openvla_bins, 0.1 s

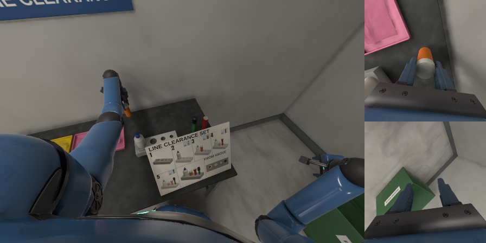R 571 191 560, 40 24 88, 14 -97 20, 56. L -385 -103 897, 0 62 79, 20 -77 61, 40. Base. Camera 1626, 0 -62 -78

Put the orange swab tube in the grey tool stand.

128 122 120 128 128 128 153 128 122 120 128 128 128 101 128 128 128
